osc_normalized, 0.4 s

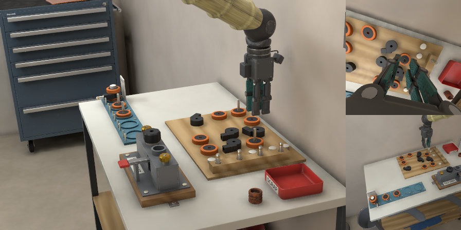R 960 -269 123, -1 1 -100, -4 -100 -1, 25. Camera 311 -1546 686, 28 88 -38, 95 -32 -6

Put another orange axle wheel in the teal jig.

[0.005, -0.039, -0.189, 0.000, 0.000, 0.000, 0.56]
